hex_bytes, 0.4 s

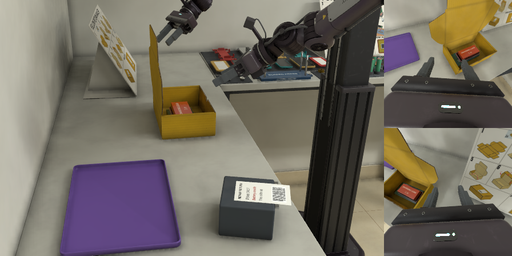R -97 389 1597, -63 57 -52, -64 0 77, 49. L 83 389 1182, -77 57 28, 35 1 94, 68. Base. Camera 594, 0 42 91, 100 0 0

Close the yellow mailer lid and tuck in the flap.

8037FD8048008008008CD9224419AA81C7FE7EC61A800800800
